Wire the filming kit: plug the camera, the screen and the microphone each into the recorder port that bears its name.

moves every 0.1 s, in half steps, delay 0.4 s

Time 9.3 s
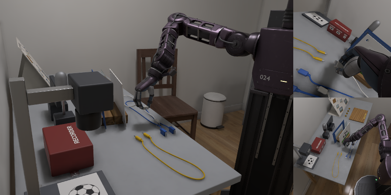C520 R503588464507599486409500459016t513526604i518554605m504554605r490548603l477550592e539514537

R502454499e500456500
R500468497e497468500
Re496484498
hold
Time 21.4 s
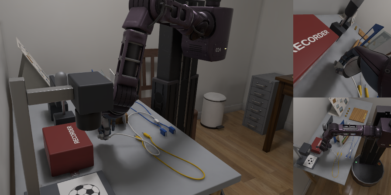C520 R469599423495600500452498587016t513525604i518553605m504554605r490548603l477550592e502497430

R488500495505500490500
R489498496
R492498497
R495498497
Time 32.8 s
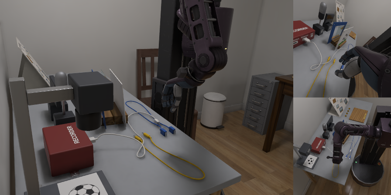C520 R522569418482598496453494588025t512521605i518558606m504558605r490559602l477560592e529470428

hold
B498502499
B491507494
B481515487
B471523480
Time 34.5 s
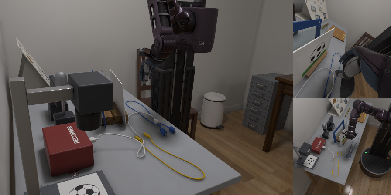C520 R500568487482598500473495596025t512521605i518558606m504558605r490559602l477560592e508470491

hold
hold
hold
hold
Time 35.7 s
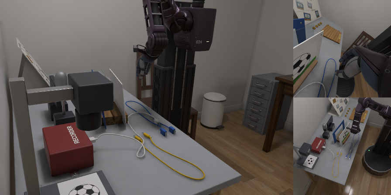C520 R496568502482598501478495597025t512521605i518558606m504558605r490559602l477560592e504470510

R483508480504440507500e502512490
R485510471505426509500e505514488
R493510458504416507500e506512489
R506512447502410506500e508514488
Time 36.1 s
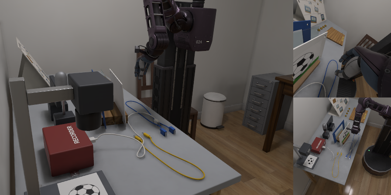C520 R495569502480598500466493594025t512521605i518558606m504558605r490559602l477560592e505470510

R521512439501404504500e508512488
R538512434498402504500e507512486
R554512434496404501500e507514486
R565510440493412498500e506512489
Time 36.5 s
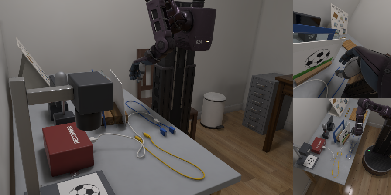C520 R492571495477597492426488566025t512521605i518558606m504558605r490559602l477560592e506472508

R571508451493422498500e505512490
R570504462492432497500e505512493
R563502471493446495500e502508496
R548500482495462497500e500506497
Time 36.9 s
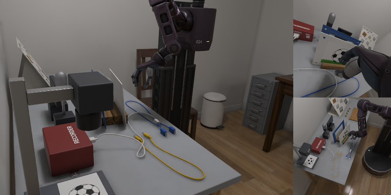C520 R500573482485597479401487509025t512521605i518558606m504558605r490559602l477560592e508475505

R529500491497478497500
hold
hold
hold
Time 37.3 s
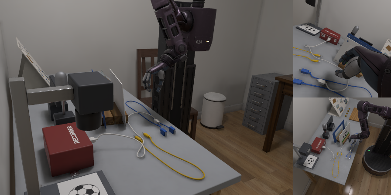C520 R513574474498596471406488468025t512521605i518558606m504558605r490559602l477560592e509476504

hold
hold
R503504503
R503516503e502520499
R501534502e502536499
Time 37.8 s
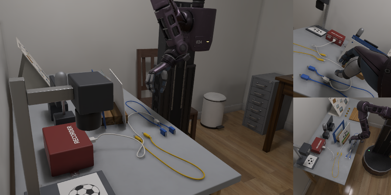C520 R515575473501595470408489462025t512521605i518558606m504558605r490559602l477560592e509477504

R501550502e500552497
R501554502e499556496
R501550502e499552498
R501550502e499552498
R501544502e498548501
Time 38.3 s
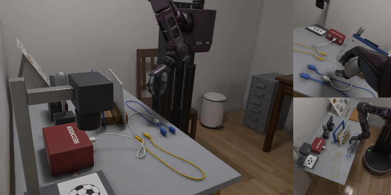C520 R515578474500595470408489462025t512521605i518558606m504558605r490559602l477560592e509480503

R501544502e498546501
R501544502e498546501
R501542502e498546501
R501534502e498536504
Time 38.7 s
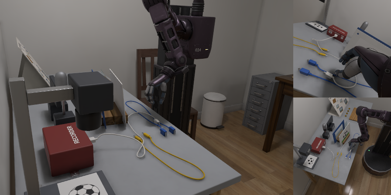C520 R515588473500595470408489462025t512521605i518558606m504558605r490559602l477560592e509490503

R501518502e498522507
hold
hold
hold
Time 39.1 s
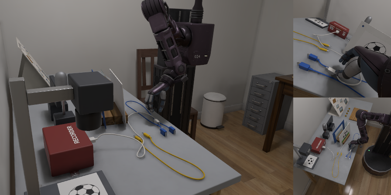C520 R515597473500595470408489462025t512521605i518558606m504558605r490559602l477560592e509499503

hold
hold
R505516490498500501500
R508530479
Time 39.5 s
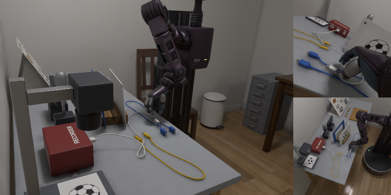C520 R515599474500595470408489463025t512521605i518558606m504558605r490559602l477560592e509501504

R508538482
R505534490
R503526500
R501518502
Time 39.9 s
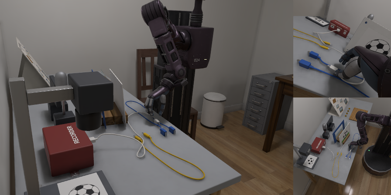C520 R516601472500595470408488462025t512521605i518558606m504558605r490559602l477560592e509502503

hold
hold
hold
Rt500510500i500494500m500490500r500489500l500490500
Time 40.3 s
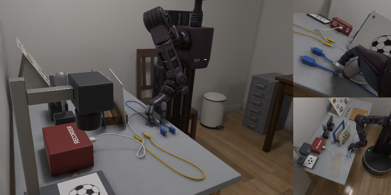C520 R516607470500595470408488463025t512521605i518558606m504558605r490559602l477560592e511509499

hold
Rt500505500i500494500m500495500r500495500l500495500
Rt500503500i500494500m500496500r500497500l500497500
Rt500509497i500495498m500497499r500495500l500495500
Rt502524490i499488495m500493497
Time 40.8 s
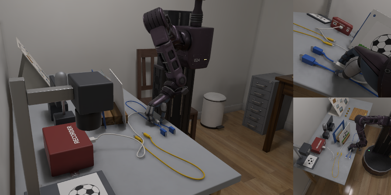C520 R516608470500595470408488463023t513522605i518557606m504557605r490557602l477559592e511510499

Rt503529487i499486494m500491496r500495500l500495500
R501500502t503528487
Rt503531484i500483493m501490495
Rt503529485i500483493
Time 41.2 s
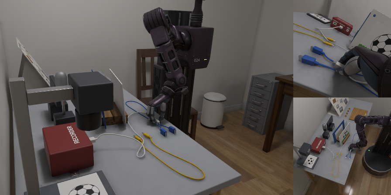C520 R516608470500595470408488463010t513528605i518550606m504550606r490549602l477551592e511510499

Rt502526487i499484494m501490496r501494498
Rt501523489i497486495m500491496r501495498
Rt501520491i498487496m499492497l500499500
Rt500518492i500488496
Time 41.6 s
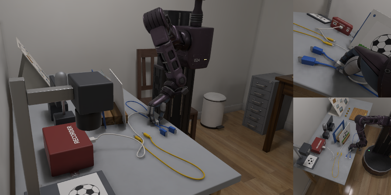C520 R516608470500595470408488463006t514532604i518551605m503550606r489547603l477546592e511510499

Rt500516494i500489497m500493498
Rt500514495i500490497m501494498r500498499
Rt499512496i500491497
Rt499510497i500493498m500495499r500499499l500499500
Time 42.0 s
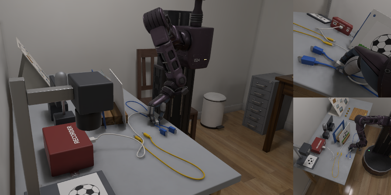C520 R516608470500595470408488462006t515532604i517551606m504550606r490545602l477546592e511510499

Rt499509497
Rt499508498i499495499m500496499
Rt499507498i500496499m500497499r499500500
Rt499506499r500501500
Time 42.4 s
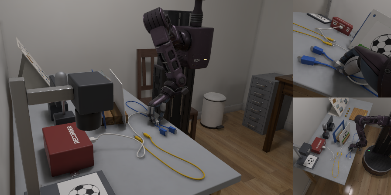C520 R516608470500595470408488462007t515530605i518551606m504549606r490544602l477545592e511510499

R499494496500498500500t499505499
R497482484500496497500i500497499
R489468467502496496500l500499500
R481454451502498493500
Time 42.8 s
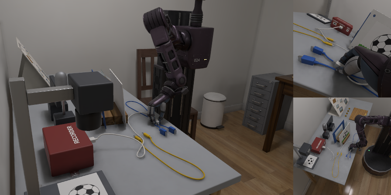C520 R516608470500595470408488463008t514529605i517550606m503549606r490544602l477544592e511510499

R471446440502502493500t499505499e481456533
R463446437502506490500e484462530
R463454442502508493500e494470521
R468466454502508496500r500501500e495484512
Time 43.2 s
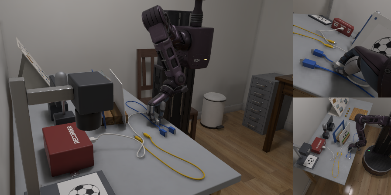C520 R515605467502595470409490461008t514528605i518550606m503549606r490545602l477544592e509507501

R476478470502508499500e497494505
R486486481500506497500e497498503
R493492492
R499496498
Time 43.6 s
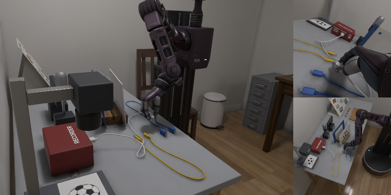C520 R509596456507596472407496463009t514528606i518550606m503548606r490545602l477543592e506499506

hold
hold
hold
hold
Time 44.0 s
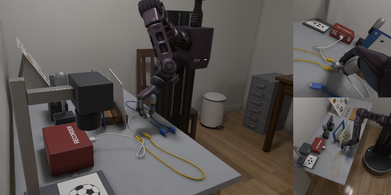C520 R505593451507596472406498467009t514528606i518550606m503548606r490546602l477543592e506498507

R488490486502504499500
R474478470503510497500
R451464447503516495500
R436458436503520492500
R424454431502522490500
R418454434504522489500
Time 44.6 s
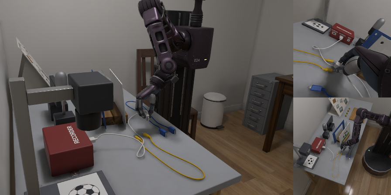C520 R504592449507596473405498468009t514528606i518550606m503548606r490546602l477543592e506498507

R413454438504522489500
R407456449502522487500
R402458467501524483500
R394460489501526477500
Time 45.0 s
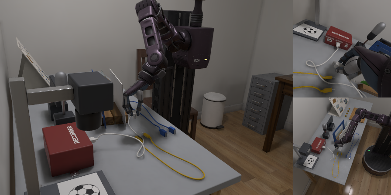C520 R492584437509596474402504481009t514528606i518550606m503548606r490546602l477543592e503500508

R397466522499530469500
R403474553498534462500
R414484581494536457500
R426494594494536457500
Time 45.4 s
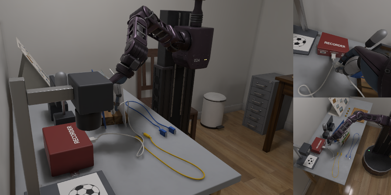C520 R474576428516595474401515496009t514528606i518550606m503548606r490546602l477543592e498509506

R444506594494532460500e427510577
R458510585494530466500e446498569
R463514583492528467500e457486567
R460516588490530464500e463484570
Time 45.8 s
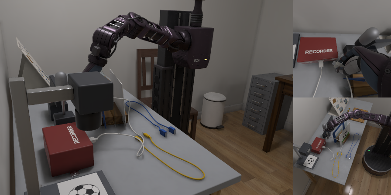C520 R456571438533588467410540517009t514528606i518550606m503548606r490546602l477543592e487516512

R453520598487532461500e464488574
R447526603484536461500
R446532606480536462500
R446538606477536462500
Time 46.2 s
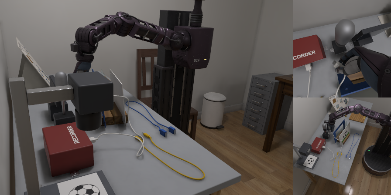C520 R447573454547576455428562531008t514528606i518550606m503548606r490546602l477543592e475515526

R448542602474534464500
R451550599471534467500
R455556598468534470500
R467562596468532475500
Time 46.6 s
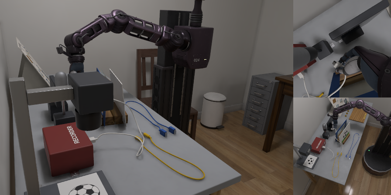C520 R437578472551556435455582535008t514528606i518550606m503548606r490546602l477543592e468514542

R481564591471532483500
R504554574479530492500
R521536554489528499500
R526518530498520504500
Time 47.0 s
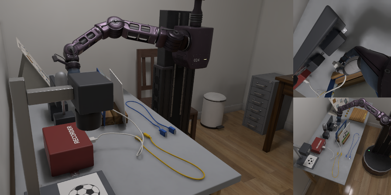C520 R427587491544529415482596523008t514528606i518550606m503548606r490546602l477543592e462522560

R522504516503512503500
hold
R506498500
R503498500501500502500
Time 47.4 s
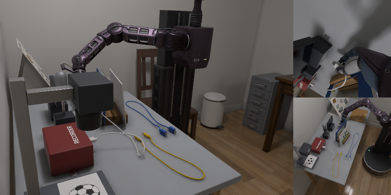C520 R427596504527515405490599512008t514528606i518550606m503548606r490546602l477543592e462530579

hold
hold
hold
hold
